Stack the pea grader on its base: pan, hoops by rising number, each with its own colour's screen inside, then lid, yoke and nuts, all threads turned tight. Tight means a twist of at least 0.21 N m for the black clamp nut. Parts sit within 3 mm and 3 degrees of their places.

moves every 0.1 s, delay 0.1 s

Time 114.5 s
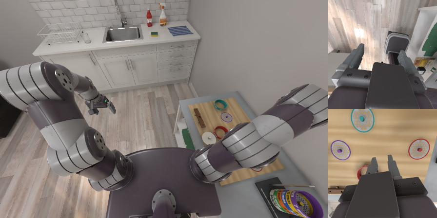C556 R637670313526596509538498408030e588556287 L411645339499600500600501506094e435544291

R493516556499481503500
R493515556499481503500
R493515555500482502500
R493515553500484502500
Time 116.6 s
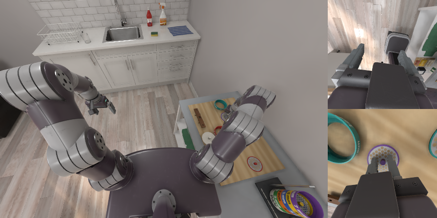C556 R632696359514598515574500433030e594587318 L411645339499600500600501507094e435544291

hold
R500498499500500500470
hold
hold
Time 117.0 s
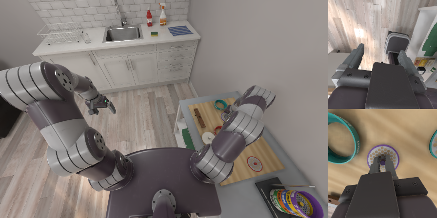C556 R632696359514598515574500433014e594587318 L411645339499600500600501507094e435544291

R499499499
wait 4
R499499498
hold
hold
hold
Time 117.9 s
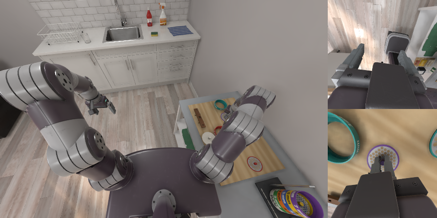C556 R632696359514598515574500433014e594587318 L411645339499600500600501507094e435544291

R500490499
R500480497
R500469489500501500500
R500463478500502500500
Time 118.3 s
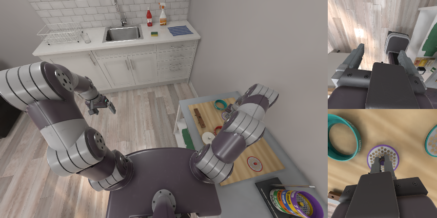C556 R632691358514598515574500433014e593584317 L411645339499600500600501507094e435544291

R502465464500503500500
R503473453499505500500
R504479447499508500500
R504482445500509501500
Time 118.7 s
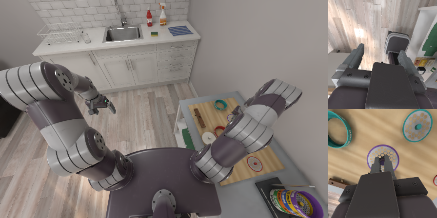C556 R633678342515598515570500429014e592569307 L411645339499600500600501507094e435544291

R503483444500510501500
R503483444499510501500
R503483444499510500500
R503483443499510500500
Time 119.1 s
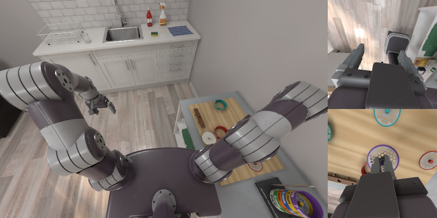C556 R634671319516598513559501420014e591559293 L411645339499600500600501507094e435544291

R504483443499510500500
R504483443499510500500
R503483443499510500500
R503484444498510500500e494486473 Le500501500
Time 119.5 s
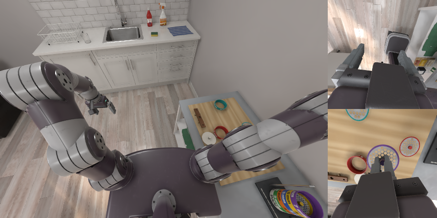C556 R635664296518598511547501412014e588552279 L411645339499600500600501507094e435544292

R503484443498510500500
R504484443498510500500
R504484442499510500500
R503484442499510500500
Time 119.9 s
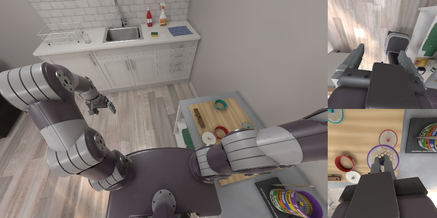C556 R636658273519598507534500406014e584547268 L411646339499600500600501507094e435544292

R503486442498510500500
R504489443498510500500
R506493442498510500500
R509498444498509500500
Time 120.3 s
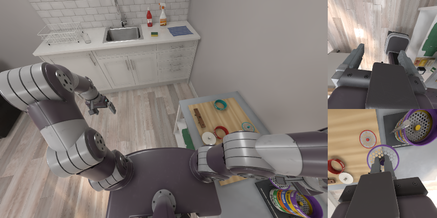C556 R638652249520598504520500402014e581545258 L411646339499600500600501507094e435544292

R519501452499509500500
R531502461500508500500
R539503474500506500500
R542503484500504499500
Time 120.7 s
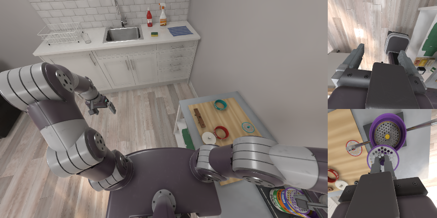C556 R647653230520598502509500400014e587549249 L411646339500600500600500506094e435544292

R535502491500503499500
R524501496
R512500499
hold
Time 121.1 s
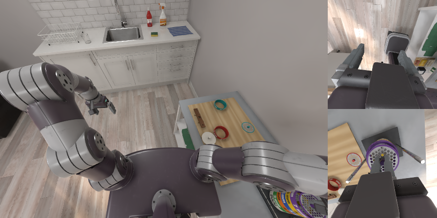C556 R660654227520598501505500400014e597557246 L411646339499600500600501507094e435544292

R500499500
hold
R499500500
R499503500
R499508501
